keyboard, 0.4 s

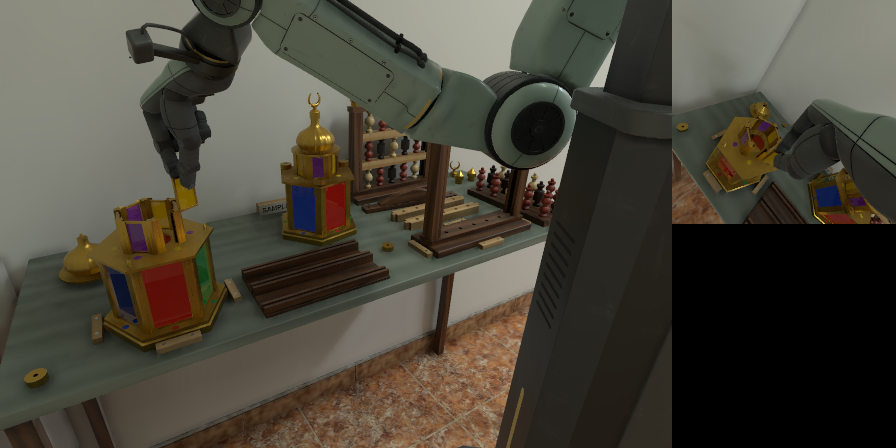R -212 180 535, -4 100 4, -74 -5 67, 0, tips 20 46 148, 23 63 150, 8 54 75, -14 51 67. Base. Camera 423, 0 43 90, 100 1 0

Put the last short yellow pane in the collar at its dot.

> a30 r1 s7 q2
